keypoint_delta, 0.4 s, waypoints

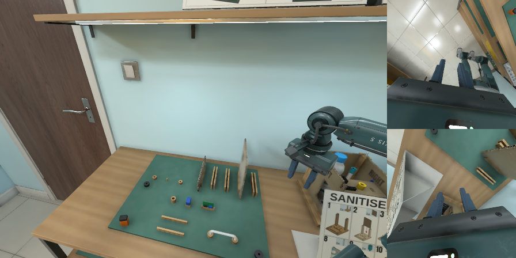R 332 400 377, 1 100 1, -58 0 82, 40. L -433 245 22, 0 100 0, 91 1 41, 31. Base. Head -24 30. Camera 622, 0 50 87, 100 0 0

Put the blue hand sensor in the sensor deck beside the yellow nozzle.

R364552524480500490515500507 L500500500 B500500500 E501501
